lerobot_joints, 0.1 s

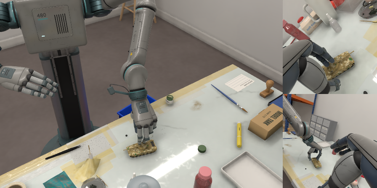R joints 144 56 33 112 14 -33 -48, 512 -73 999, -6 59 -81, 66 63 41, 93, tips 15 -10 122, 21 103 119, 4 105 123, -13 105 119, -28 101 98. L joints 128 30 23 97 -95 -28 82, 629 206 801, -1 -2 -100, -100 -2 1, 38, tips 15 -21 122, 24 -74 123, 7 -74 123, -9 -32 78, -18 -32 70. Torso joints 716. Camera 1303 -7 1565, -74 24 -63, 32 95 -1
{"right_j1.pos": 143.6, "right_j2.pos": 56.2, "right_j3.pos": 32.5, "right_j4.pos": 112.1, "right_j5.pos": 13.8, "right_j6.pos": -32.8, "right_j7.pos": -47.9, "right_grip.pos": 100, "right_thumb_x.pos": 14.8, "right_thumb_y.pos": -9.7, "right_thumb_z.pos": 122.0, "right_index_x.pos": 21.3, "right_index_y.pos": 103.4, "right_index_z.pos": 119.1, "right_middle_x.pos": 3.9, "right_middle_y.pos": 105.1, "right_middle_z.pos": 122.9, "right_ring_x.pos": -12.6, "right_ring_y.pos": 105.4, "right_ring_z.pos": 119.5, "right_little_x.pos": -28.4, "right_little_y.pos": 101.5, "right_little_z.pos": 98.4, "left_j1.pos": 127.7, "left_j2.pos": 30.2, "left_j3.pos": 23.4, "left_j4.pos": 96.6, "left_j5.pos": -95.1, "left_j6.pos": -28.0, "left_j7.pos": 82.2, "left_grip.pos": 41, "left_thumb_x.pos": 14.8, "left_thumb_y.pos": -20.8, "left_thumb_z.pos": 122.1, "left_index_x.pos": 24.1, "left_index_y.pos": -74.0, "left_index_z.pos": 122.9, "left_middle_x.pos": 6.8, "left_middle_y.pos": -74.1, "left_middle_z.pos": 122.8, "left_ring_x.pos": -8.6, "left_ring_y.pos": -31.6, "left_ring_z.pos": 78.2, "left_little_x.pos": -18.5, "left_little_y.pos": -32.3, "left_little_z.pos": 70.2, "t1.pos": 715.7}

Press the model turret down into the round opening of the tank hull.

{"right_j1.pos": 143.5, "right_j2.pos": 56.2, "right_j3.pos": 32.5, "right_j4.pos": 112.0, "right_j5.pos": 13.8, "right_j6.pos": -32.8, "right_j7.pos": -47.9, "right_grip.pos": 100, "right_thumb_x.pos": 14.8, "right_thumb_y.pos": -9.7, "right_thumb_z.pos": 122.0, "right_index_x.pos": 21.3, "right_index_y.pos": 103.4, "right_index_z.pos": 119.1, "right_middle_x.pos": 3.9, "right_middle_y.pos": 105.1, "right_middle_z.pos": 122.9, "right_ring_x.pos": -12.6, "right_ring_y.pos": 105.3, "right_ring_z.pos": 119.5, "right_little_x.pos": -28.4, "right_little_y.pos": 101.5, "right_little_z.pos": 98.4, "left_j1.pos": 127.6, "left_j2.pos": 30.2, "left_j3.pos": 23.4, "left_j4.pos": 96.5, "left_j5.pos": -94.7, "left_j6.pos": -28.0, "left_j7.pos": 81.9, "left_grip.pos": 41, "left_thumb_x.pos": 14.9, "left_thumb_y.pos": -20.7, "left_thumb_z.pos": 122.1, "left_index_x.pos": 24.0, "left_index_y.pos": -74.0, "left_index_z.pos": 122.9, "left_middle_x.pos": 6.7, "left_middle_y.pos": -74.2, "left_middle_z.pos": 122.7, "left_ring_x.pos": -8.7, "left_ring_y.pos": -31.6, "left_ring_z.pos": 77.8, "left_little_x.pos": -18.3, "left_little_y.pos": -32.5, "left_little_z.pos": 70.7, "t1.pos": 715.7}
